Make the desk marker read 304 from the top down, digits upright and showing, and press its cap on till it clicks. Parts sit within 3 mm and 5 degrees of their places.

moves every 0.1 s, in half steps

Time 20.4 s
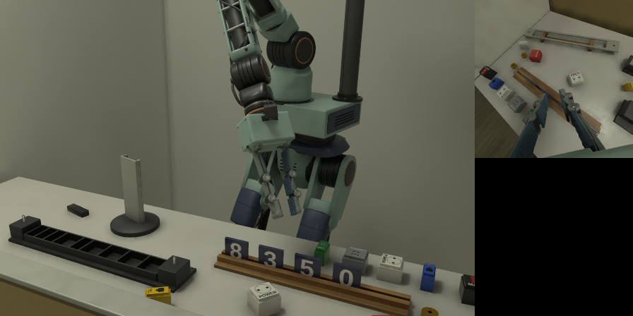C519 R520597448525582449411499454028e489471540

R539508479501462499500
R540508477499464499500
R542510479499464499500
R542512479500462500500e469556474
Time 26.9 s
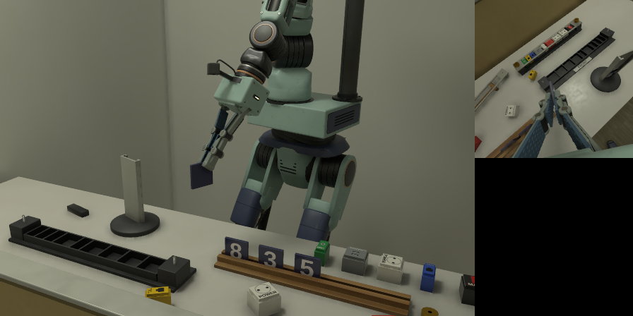C519 R480580472454582465439500580005e539453544

R464488521500534500500
R463488525500538500500
R461488527500538500500
R461488524501538499500
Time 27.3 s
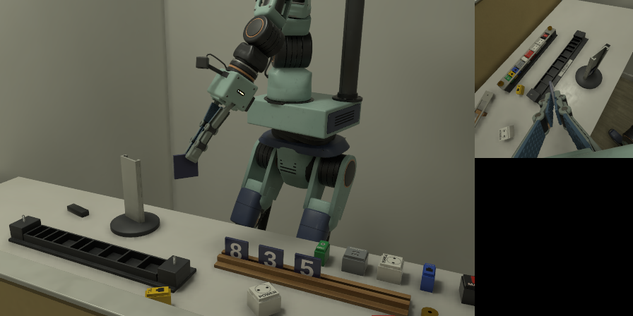C519 R472578477447582479463500593005e536453544

R461488524501538499500
R460488525500538500500
R461488524500538500500
R461486524500538500500
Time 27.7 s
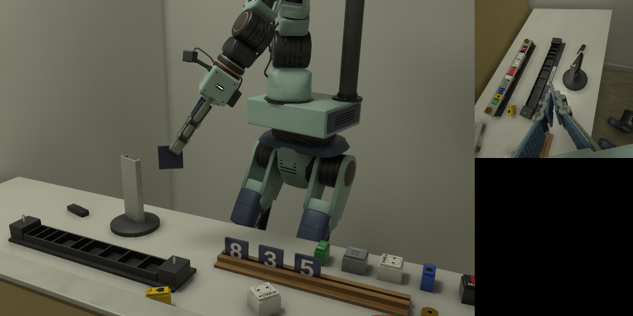C519 R464575482443582495491500600005e533454542

R463488522500536500500
R461488524500538500500
R461488524501538501500
R461488524501536501500
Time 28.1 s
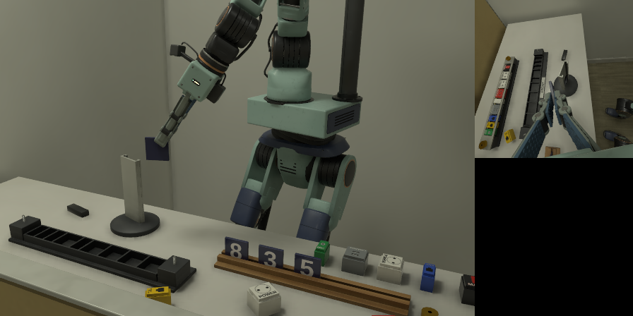C519 R455572487444582511519500598005e530456538

R461486524500538500500
R460490525500538500500
R458496527500538500500
R456502527500536500500e463520479
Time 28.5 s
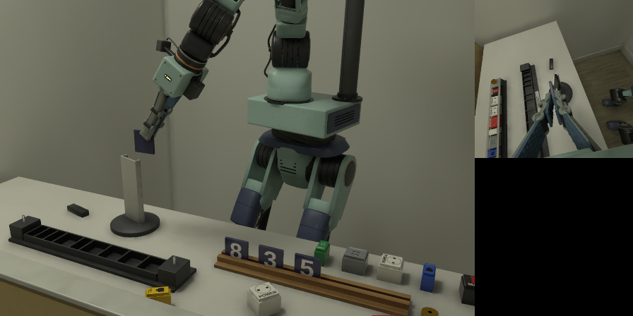C519 R447570493449582527547500589005e525460534

R453506527500536500500e447520483
R456510527500534500500e444522486
R461512524500530500500e450522492
R474508516500518500500e466514495
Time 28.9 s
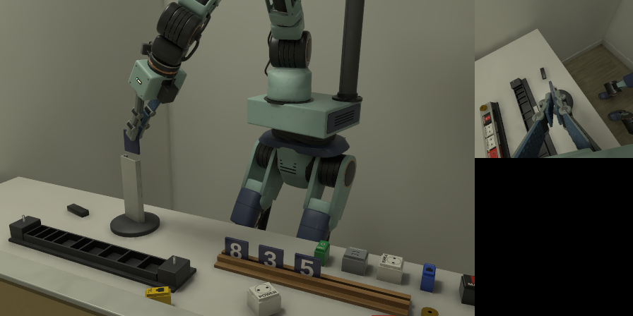C519 R438573499457582538566500575005e514465531

R488502507500508500500
hold
hold
R500502500
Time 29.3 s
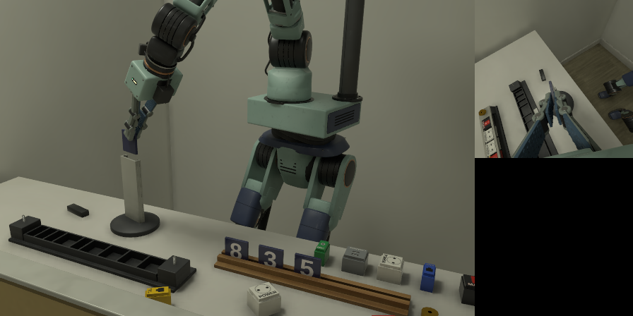C519 R437573499458582539568500574005e512465530

R499510499499500501500
R500522497
R500526497
R501524499
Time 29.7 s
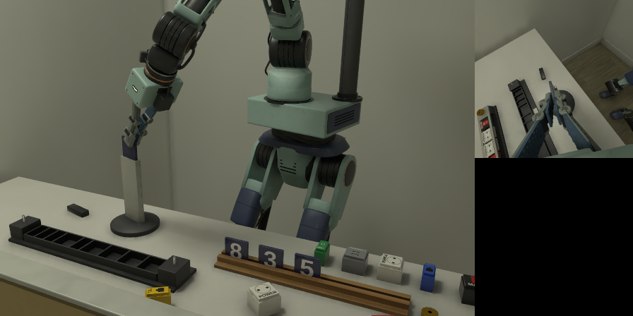C519 R437577499457582539568501574005e512467529

R500530500
R500534500e487514491
R500526500e484510496
R500512500500500500522e487504502
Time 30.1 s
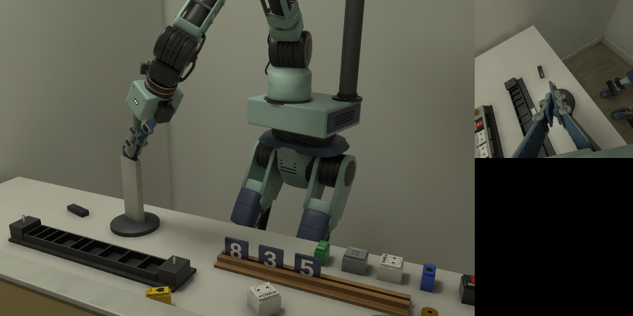C519 R437583499457582539568500574005e510469527

R500504500
hold
hold
hold
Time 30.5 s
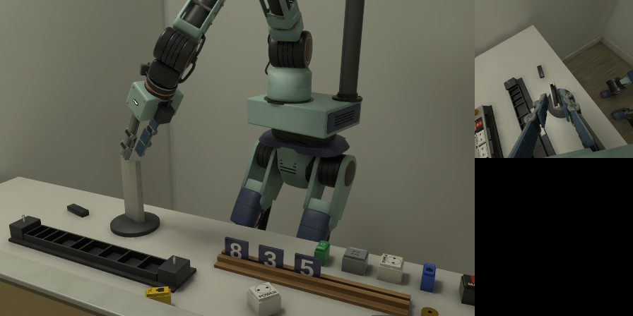C519 R437583499457582538568501574028e509470527

hold
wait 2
R512484493500490500500
R522472485500478500500
R529474481499468501500
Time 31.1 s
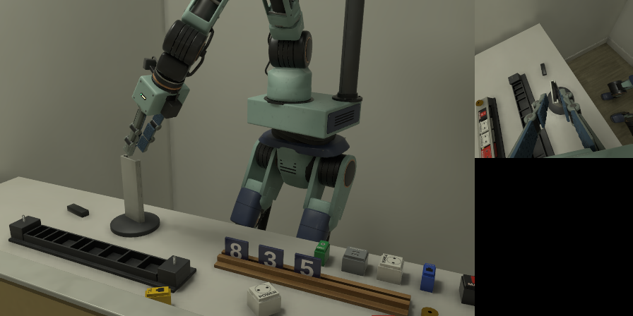C519 R440580497453582533559501581028e511467529

R528488482501464501500
R526500481501464501500
R523506481500464500500
R524508484500462500500
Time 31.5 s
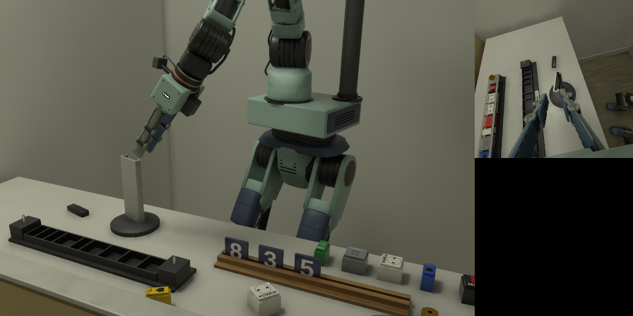C519 R445579493446582522538501592028e516461534

R522508485500462500500
R525510482500464500500
R525510482500464500500
R522508482500462500500
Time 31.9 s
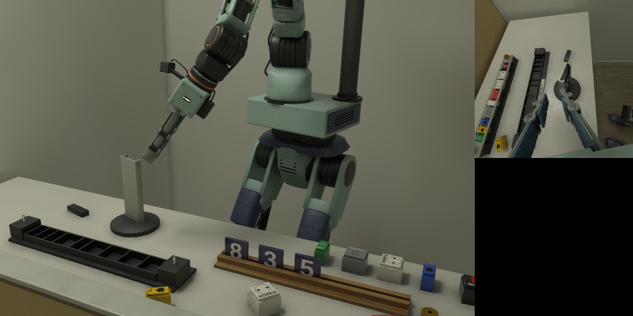C519 R451582489442582504507500600028e520458537

R524508484500462500500
R524508484500464500500
R524508484500464500500
R522508482500464500500
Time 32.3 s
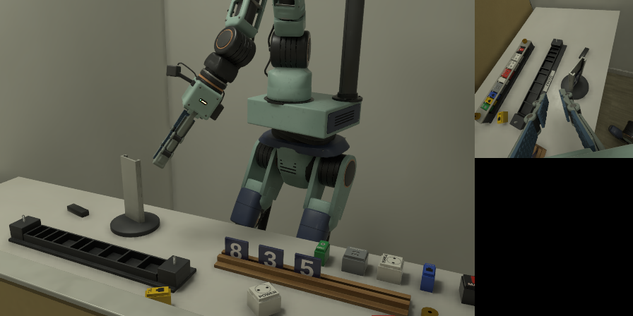C519 R455583486443582490483500598028e522456541

R523508481500462500500
R523510481500462500500
R524510484499464501500
R524508484499464501500
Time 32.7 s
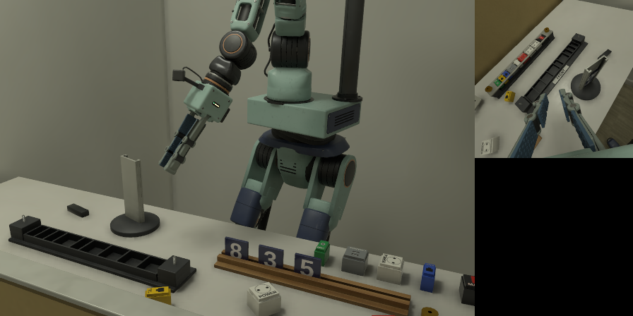C519 R461586481449582473453500588028e525455542

R525508482500462500500
R524508484501462501500
R524508484501462501500
R522506482500462500500
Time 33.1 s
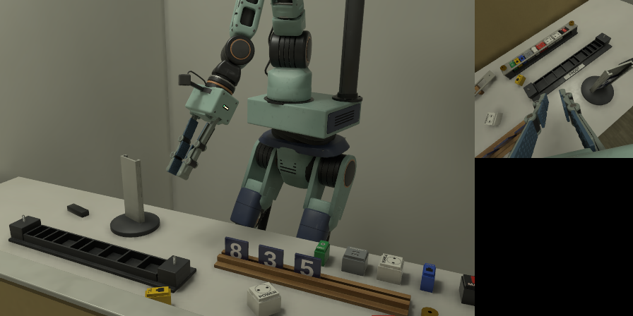C519 R467588478458582461430499572028e520454545

R523508481500462500500
R525508482500462500500
R526508484501462501500
R524508484501462501500e436510528
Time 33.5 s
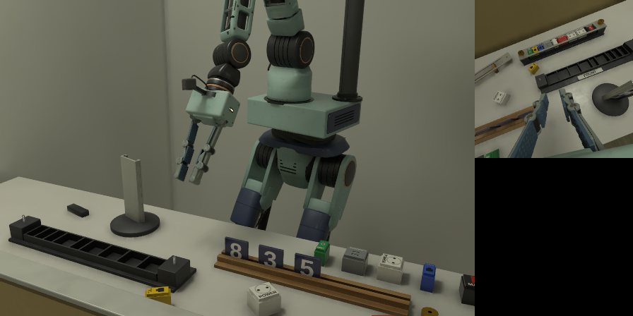C519 R472590474471582451413499550028e510455549

R525510482500462500500e432514529
R522510482499462499500e437516526
R525510482500460500500e443518523
R525510482500462500500
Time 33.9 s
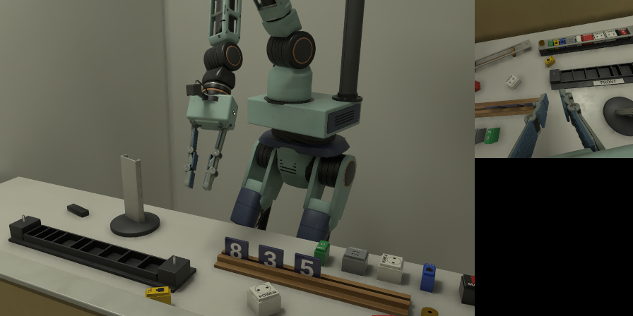C519 R478592470486582445403499523028e497458554

R525510485500462500500
R525510485500462500500
R526510484501462499500
R525510482501462499500
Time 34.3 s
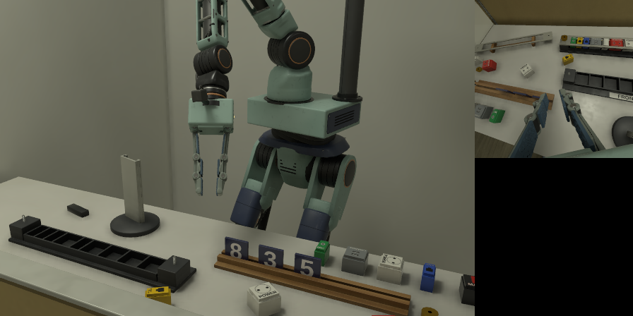C519 R483594467502583444400499495028e486463558

R526510484500462500500
R526510486500462500500
R528510485500462500500
R526510484500462497500
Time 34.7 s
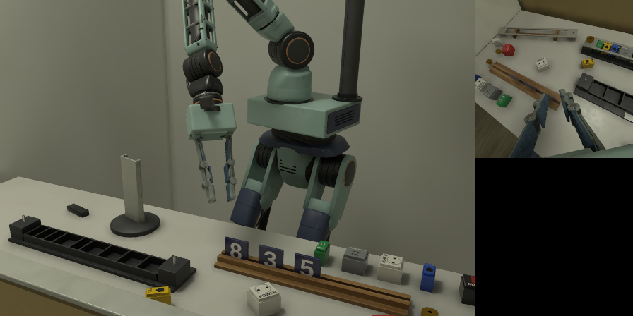C519 R489596463518583447406499467028e476471560

R526510484500462497500
R525508485500462500500
R526508484500464500500
R526510484500464500500
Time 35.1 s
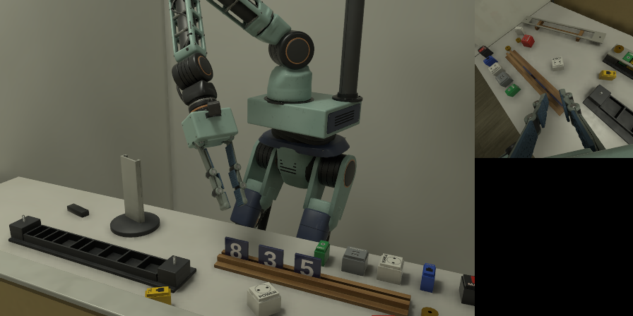C519 R495598460532583454418500442028e467480559

R526510484500462500500
R528512485500462500500e472552480
R529516483500462500500
R531526482501464499500
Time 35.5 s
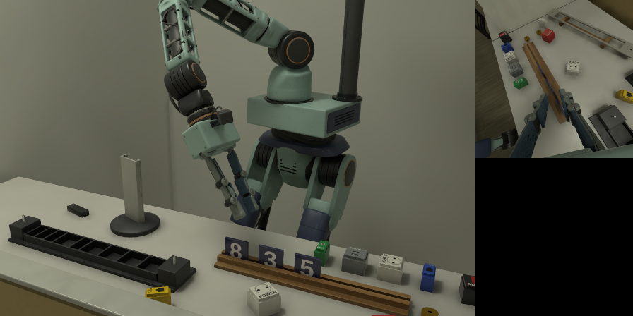C519 R500601456544583465438500421028e462491554

R535536478501464499500
R535544478500468500500
R531542482499474501500
R518526490
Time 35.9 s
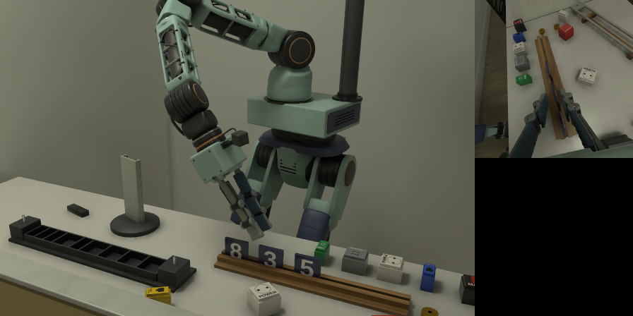C519 R507610452551583476457500410028e461503544

R506508497500496500500
hold
hold
R506520497
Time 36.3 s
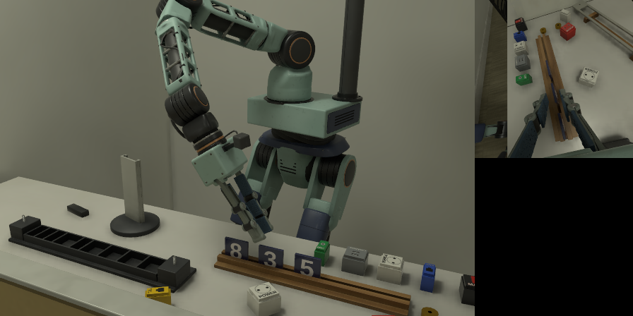C519 R508610452551583476457500410028e461504542

R510540495499498501500
R510544495
R506532497e496526493
R501516499e496516499
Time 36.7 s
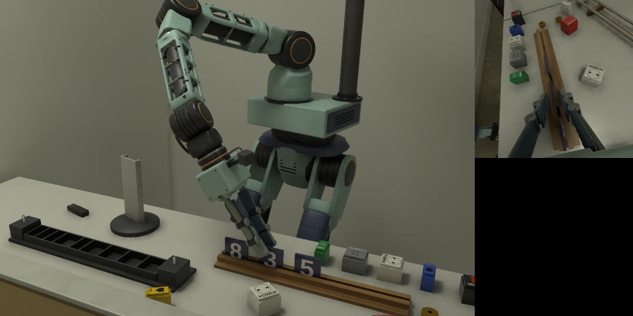C519 R510619451551583476458500409028e461510539

hold
R500500500
R500500500500500500472
R500500500
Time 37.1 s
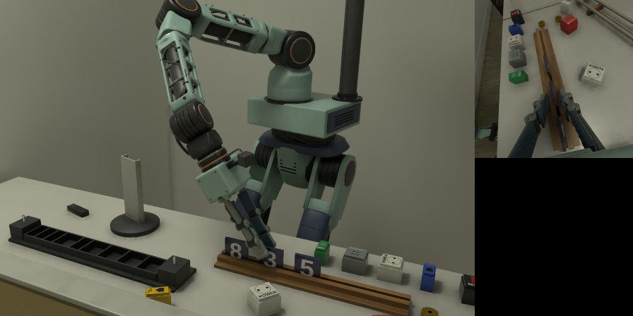C519 R509619451551583476458500409024e461510539

hold
hold
hold
hold
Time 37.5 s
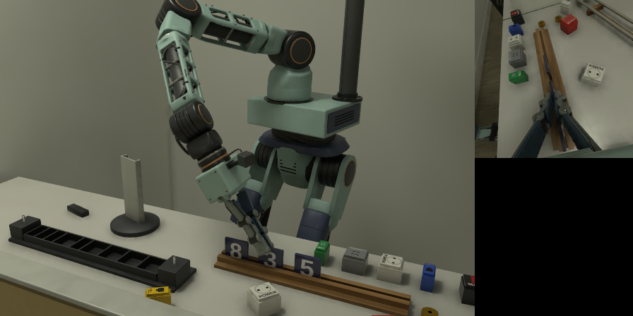C519 R509619451551583476458500409005e461510539

hold
hold
R500470500
R499440501500502500500
R495416506500508500500
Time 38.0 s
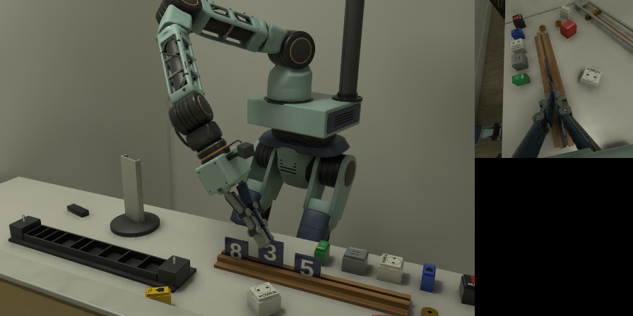C519 R509612451550583476458499409005e462505541

R490412510500518500500
R482434513501528499500e507438545
R478464515501534499500
R474482514499536499500
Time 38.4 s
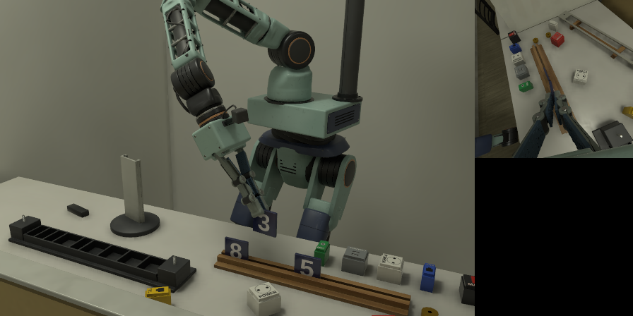C519 R506598454545583467441500419005e464491550

R474488514500538500500
R472490515500538500500
R474488516500536500500
R474488516500538500500
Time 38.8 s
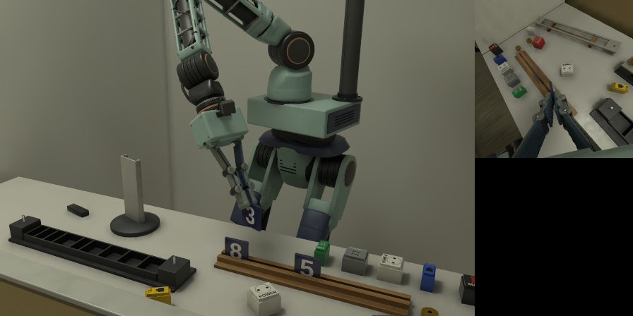C519 R500595457534583455421499439005e468481556

R474488516500538500500
R472488515500538500500
R472488515501536501500
R475488515501536501500
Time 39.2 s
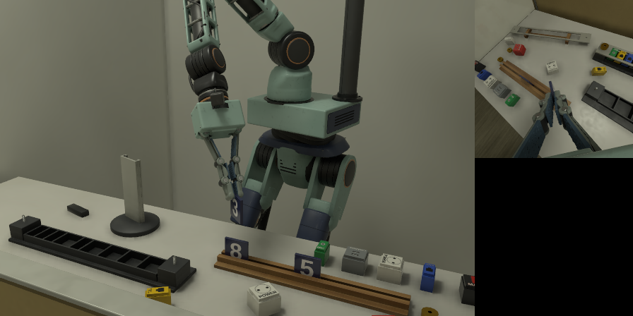C519 R494593460520583448407500464005e477471558

R475486515500538500500
R474486516500538500500
R474488516500538500500
R475488515500538500500
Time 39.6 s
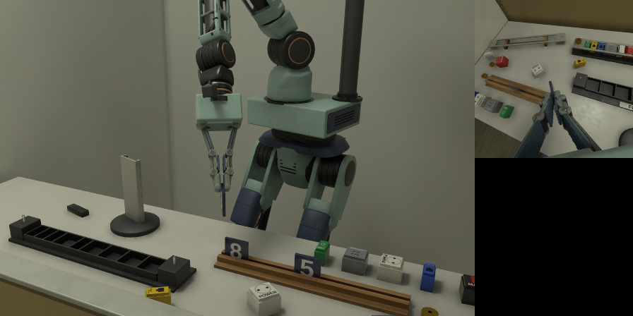C519 R488590464505583444400500491005e487462558

R474486514500538500500
R472484515500538500500
R474486516500536500500
R474486516500538500500
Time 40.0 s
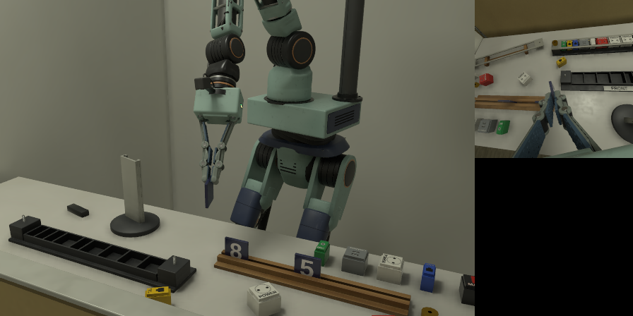C519 R483587467489583445402500519005e500456556

R475488518500538500500
R476486516501538501500
R474486516501538501500
R475488515500538500500
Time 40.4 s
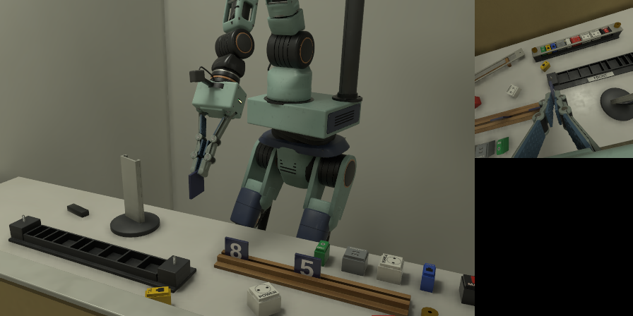C519 R477584471474583451411500546005e514452552

R475490518500538500500e560494480
R476490516500536500500e559498478
R478492518501536499500e567502472
R481494515501532499500e571508468
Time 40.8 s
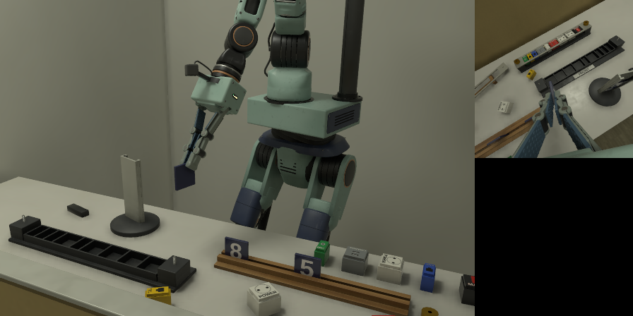C519 R472582475462583460427499568005e527452547

R483492509499526501500e540506483
R483492509499524501500e499500501
R479492513500528500500
R478490518501532499500
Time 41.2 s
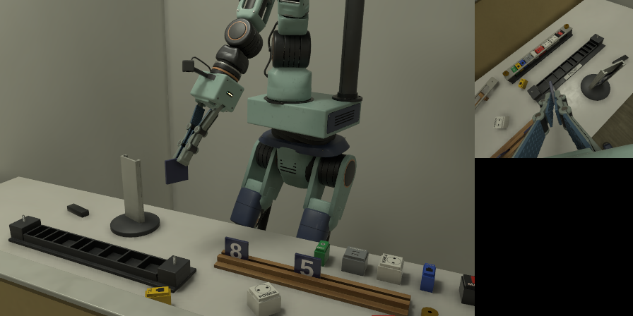C519 R467580477454582468442499581005e530452546

R478488518501536499500
R477488519499538499500
R475490518500538500500
R475488518500538500500
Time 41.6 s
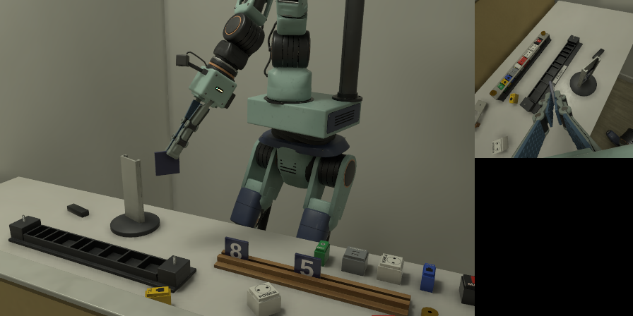C519 R462577481447583481467500594005e528452546

R475488518501538499500
R476488516500536500500
R475488515500536500500
R475488518500538500500
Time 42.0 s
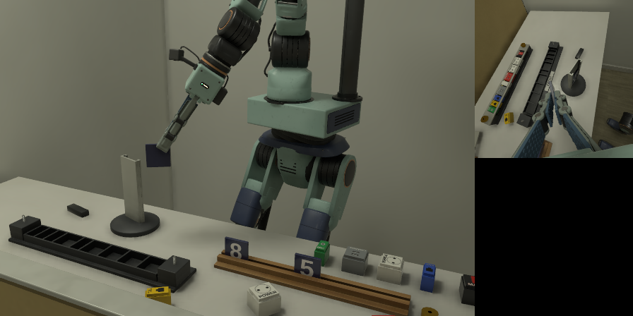C519 R457574485444583497494500600005e527454543

R475488518500538500500
R476486516500538500500
R475488518500538500500
R474488516500538500500
